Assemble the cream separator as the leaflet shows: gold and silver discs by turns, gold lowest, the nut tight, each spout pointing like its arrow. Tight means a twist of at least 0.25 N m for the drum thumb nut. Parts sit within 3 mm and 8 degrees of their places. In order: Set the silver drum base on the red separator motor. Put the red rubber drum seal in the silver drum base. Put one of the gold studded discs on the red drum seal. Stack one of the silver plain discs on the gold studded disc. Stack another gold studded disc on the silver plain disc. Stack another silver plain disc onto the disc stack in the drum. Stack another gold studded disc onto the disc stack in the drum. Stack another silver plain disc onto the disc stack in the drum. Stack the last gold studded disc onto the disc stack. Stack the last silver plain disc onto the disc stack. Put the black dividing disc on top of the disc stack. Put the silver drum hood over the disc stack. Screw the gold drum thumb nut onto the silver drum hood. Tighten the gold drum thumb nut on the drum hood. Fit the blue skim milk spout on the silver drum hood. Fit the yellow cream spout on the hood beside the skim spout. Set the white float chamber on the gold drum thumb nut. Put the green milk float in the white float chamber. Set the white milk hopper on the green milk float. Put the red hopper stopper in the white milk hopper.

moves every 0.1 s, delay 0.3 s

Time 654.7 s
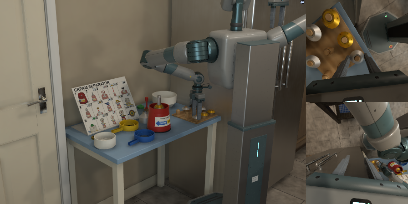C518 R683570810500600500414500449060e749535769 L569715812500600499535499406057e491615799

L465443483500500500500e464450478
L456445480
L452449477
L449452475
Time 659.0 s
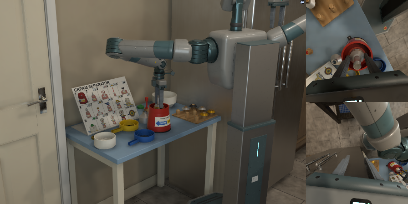C518 R682569809500600500414500449060e749535769 L506687784500600499535499406057e447587733

L500493500
L500482500
L505475502
L513475506
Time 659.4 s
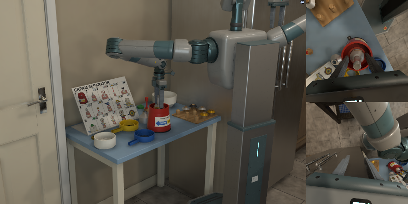C518 R682570810500600500414500449060e749535769 L507686784500600499535499406067e447587733

L527483513500500500503
L541494522e514496558
L552505527e521503574
L557512531
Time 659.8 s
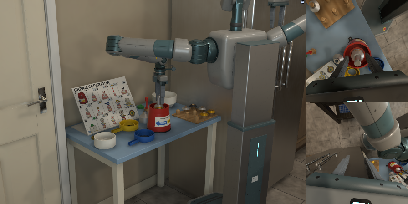C518 R682569809500600500414500449060e749535769 L509680785500600499535499406067e447584733

L559516531
L559518530
L559519530e541523569
L558521530e544523564
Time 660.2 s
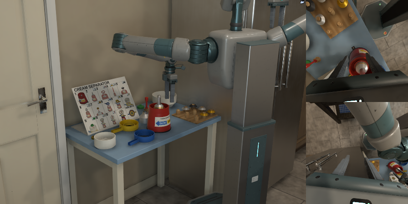C518 R683570810500600500414500449060e749535769 L528682796500600499535499406070e456586762

L558522530e547525559
L557523530e548525553
L556524530
L556524529
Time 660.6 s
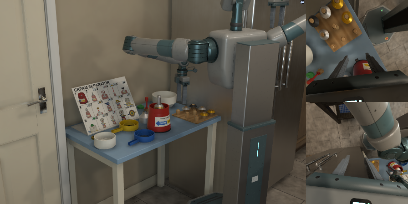C518 R683570810500600500414500449060e749535769 L545688805500600499535499406070e467591779

L556526528
L555526529
L551526527e550525529
L543525522
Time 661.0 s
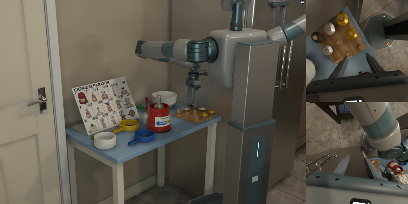C518 R683570810500600500414500449060e749535769 L564696816500600498535498406070e484600797

L530519515
L516511508
L506504503
hold
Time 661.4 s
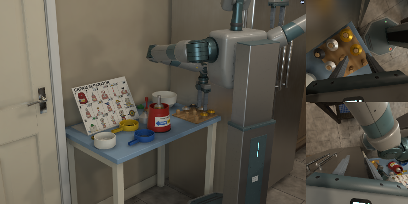C518 R683570810500600500414500449060e749535769 L581706825500600498535498406070e503611808

hold
hold
hold
hold
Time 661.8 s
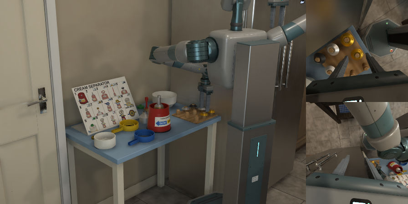C518 R683570810500600500414500449060e749535768 L583707826500600499535499406070e505612809

hold
L499499498
hold
hold
L499499499
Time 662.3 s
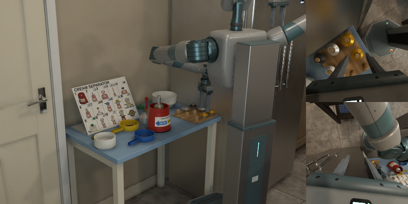C518 R683570810500600500414500449060e749535769 L583707826500600499535499406070e505612809

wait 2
L499509499
L499519499
L499526498
L499525499
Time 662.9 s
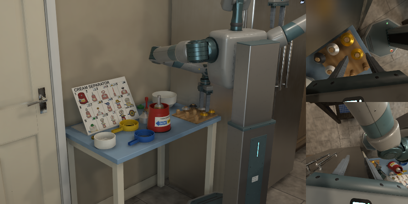C518 R683570810500600500414500449060e749535769 L583707826500600499535499406070e504612809

L500517498
hold
hold
L500500499500500500483
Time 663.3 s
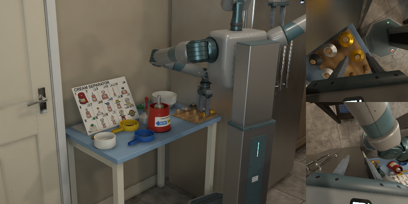C518 R683570810500600500414500449060e749535769 L583714826500600499535499406070e505617808

hold
hold
hold
L499498498
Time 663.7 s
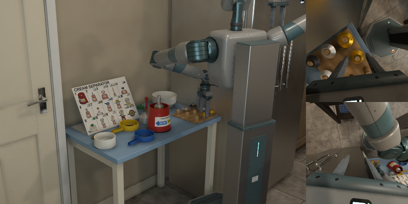C518 R683570810500600500414500449060e749535769 L583717826500600499535499406068e506618807

L499491498
L498482498
L494469496
L486459492
L475453486e472462493
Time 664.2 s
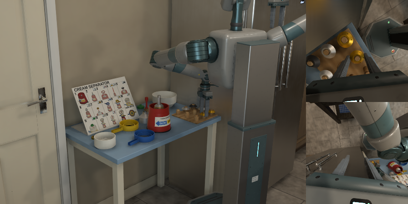C518 R683570810500600500414500449060e749535769 L583715826500600499535499406057e505617808

L465452479
L458454475
L454457473
L451460472
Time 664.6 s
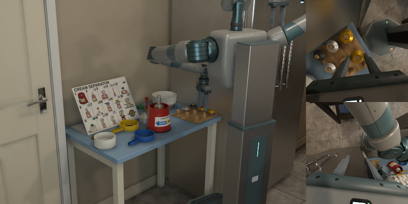C518 R683570810500600500414500449060e749535769 L577703823500600500535499406057e497606805

L450462471
L449464471e454467458
L448465470e456466453
L447467470
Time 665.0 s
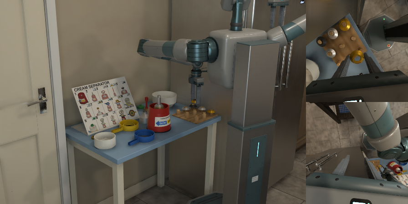C518 R683570810500600500414500449060e749535769 L564690816501600500535499406057e485597798

L447468469
L446471469
L446472469e463476432
L444475469e467479427
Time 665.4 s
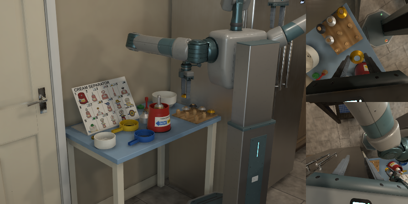C518 R683570810500600500414500449060e749535769 L547678806501600500535499406057e469586782

L444477468e470483422
L444483467e474491419
L446491468e480497423
L455504474
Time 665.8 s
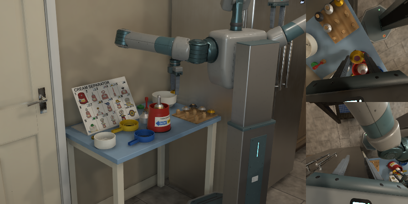C518 R683570810500600500414500449060e749535769 L529669797501600500535499406057e456578759

L468514481
L483514490
hold
L498502499
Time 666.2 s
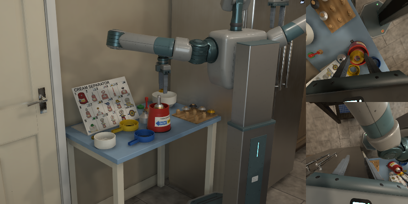C518 R682569809500600500414500449060e749535769 L511665786501600499535499406057e448577733

hold
hold
hold
hold
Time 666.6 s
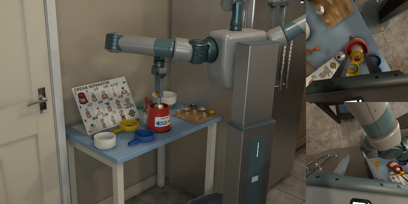C518 R682570810500600500414500449060e749535769 L506669784500600499535499406057e447579728

hold
L501500500
hold
hold
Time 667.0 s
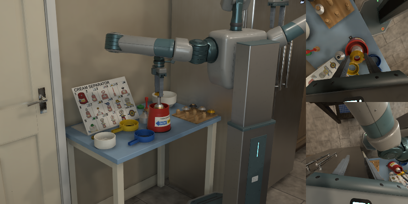C518 R682569809500600500414500449060e749535769 L506669784500600499535499406057e447579728

L501499499
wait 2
L501505499
L501512499
L501520499
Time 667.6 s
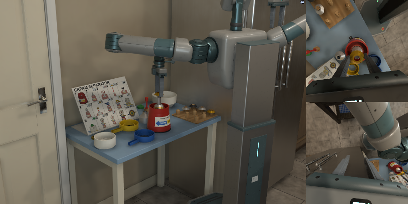C518 R682569810500600500414500449060e749535769 L506669784500600499535499406057e447579728

L501524499
L501529499
L501531499
L500529499e500515505
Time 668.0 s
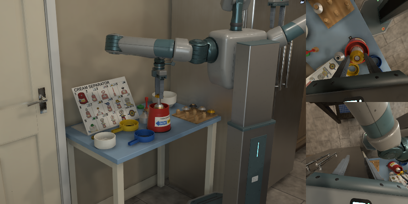C518 R682569810500600500414500449060e749535769 L507674784500600499535499406057e447583730

L500522499
L500513499
hold
hold
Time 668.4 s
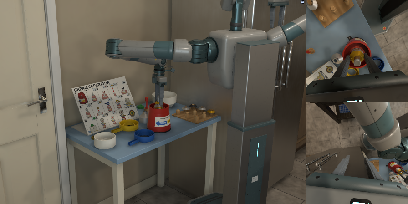C518 R682569810500600500414500449060e749535769 L507683784500600499535499406057e447588731

hold
L501500499500500500510
hold
L501497499
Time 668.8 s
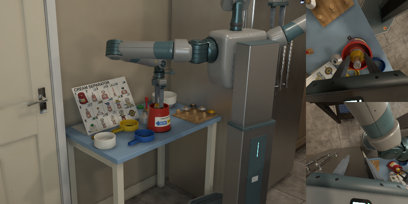C518 R682569810500600500414500449060e749535769 L507686784500600499535499406057e447589732

L500486499
L500472500
L502455503
L507445508500500500503e502467504
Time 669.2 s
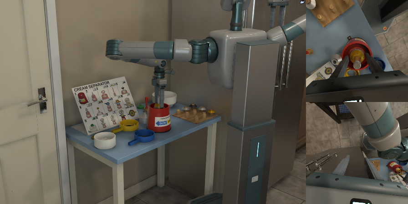C518 R682570810500600500414500449060e749535769 L507685784501600499535499406067e447589731

L515446520e507465524
L524456532e512468544
L531476543e516480560
L535494551e521490569
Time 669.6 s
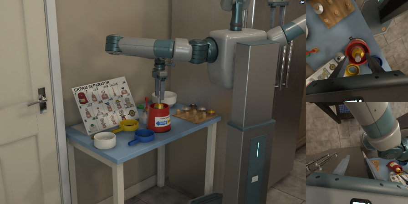C518 R682569809500600500414500449060e749535769 L508669787500600500535499406070e448579732

L537510553
L537520552
L536527550
L535532548
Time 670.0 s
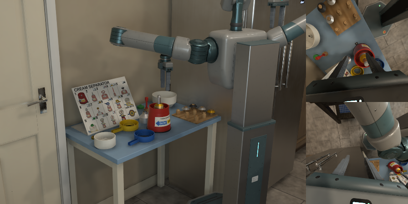C518 R683570810500600500414500449060e749535769 L518664800500600498535499406070e452574748

L534535547
L533537547e533525551
L532539546
L531540545
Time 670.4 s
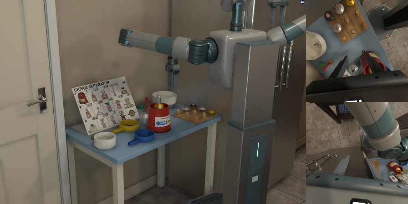C518 R683570810500600500414500449060e749535769 L530672817500600498535498406070e461579770

L531542544
L530543544
L529544543
L528543542
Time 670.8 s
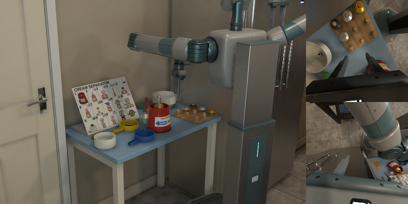C518 R683570810500600500414500449060e749535769 L541685833500600498535498406070e473588787

L525539537
L520533530
L512521519
L505511509
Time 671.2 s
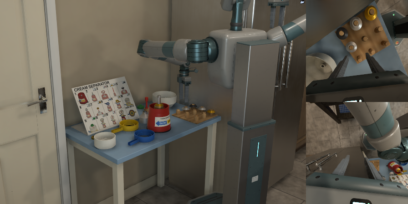C518 R683570810500600500414500449060e749535769 L551700848500600498535498406070e487600799

hold
hold
hold
hold
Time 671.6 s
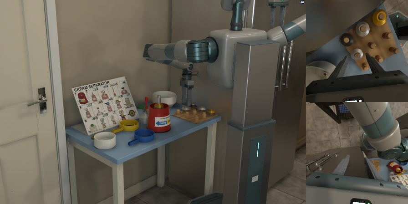C518 R683570810500600500414500449060e749535768 L555707855500600498535498406070e495607804

hold
hold
L499499498
hold
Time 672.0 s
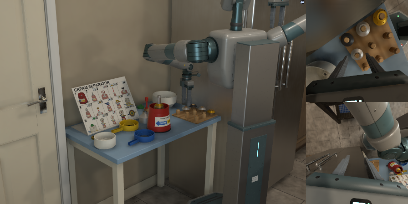C518 R683570810500600500414500449060e749535769 L555707855500600499535499406070e495607804

hold
hold
L499509498
L499519498
L499526498
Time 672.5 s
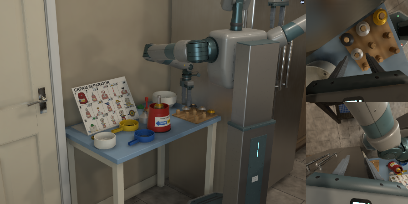C518 R683570810500600500414500449060e749535769 L555707854500600499535499406070e495607804

L499525499
L499517499
hold
hold
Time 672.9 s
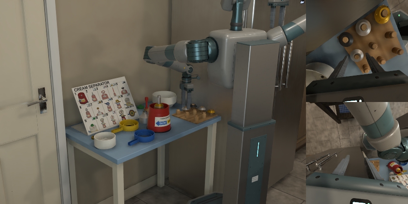C518 R683570810500600500414500449060e749535769 L555713854500600499535499406070e496610804

L500499499501500500483
hold
hold
hold
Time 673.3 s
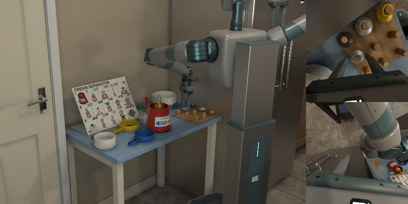C518 R683570810500600500414500449060e749535769 L554717854500600499535499406070e497613804

L500497499
L500490499
L499479497e496484502
L494465491
L487454482
